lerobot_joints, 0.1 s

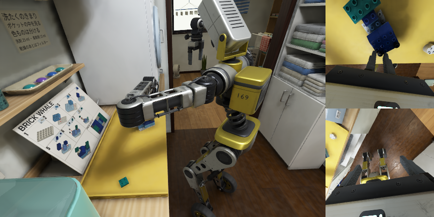R joints 132 43 -94 117 -52 98 -105, 310 -142 290, 0 0 -100, 0 -100 0, 110. L joints 92 73 -96 132 -93 87 -93, 321 264 68, 0 1 -100, 46 -89 -1, 20. Torso joints 391. Base. Camera -214 734 571, 59 -61 -53, -74 -67 -6
{"right_j1.pos": 131.7, "right_j2.pos": 43.3, "right_j3.pos": -94.3, "right_j4.pos": 117.0, "right_j5.pos": -51.9, "right_j6.pos": 97.8, "right_j7.pos": -104.8, "right_grip.pos": 100, "left_j1.pos": 91.6, "left_j2.pos": 72.6, "left_j3.pos": -96.1, "left_j4.pos": 131.9, "left_j5.pos": -92.8, "left_j6.pos": 86.6, "left_j7.pos": -93.3, "left_grip.pos": 18, "t1.pos": 391.4, "forward.pos": 0.0, "left.pos": 0.0, "turn_left.pos": 0.0}

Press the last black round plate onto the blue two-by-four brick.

{"right_j1.pos": 131.8, "right_j2.pos": 43.3, "right_j3.pos": -94.3, "right_j4.pos": 117.0, "right_j5.pos": -51.8, "right_j6.pos": 97.8, "right_j7.pos": -104.8, "right_grip.pos": 100, "left_j1.pos": 91.7, "left_j2.pos": 72.7, "left_j3.pos": -95.9, "left_j4.pos": 132.1, "left_j5.pos": -92.8, "left_j6.pos": 86.7, "left_j7.pos": -93.2, "left_grip.pos": 27, "t1.pos": 391.3, "forward.pos": -0.1, "left.pos": 0.1, "turn_left.pos": 0.0}
